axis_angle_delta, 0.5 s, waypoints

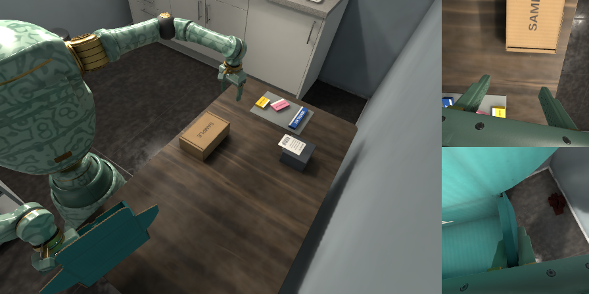R 547 -130 134, 49 0 -87, 2 -100 1, 9. L 330 666 211, 2 0 -100, -100 -5 -2, 77. Base. Camera 921 27 945, -43 44 -79, 67 74 4

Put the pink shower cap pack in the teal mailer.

right position: 0.0 0.1 0.0; rotation: 0.92 -0.26 -0.28 0.1; gripper: 0.0
left position: 0.0 0.1 -0.1; rotation: -0.96 -0.28 0.10 0.1
base: -1.2 5.5 -1.6
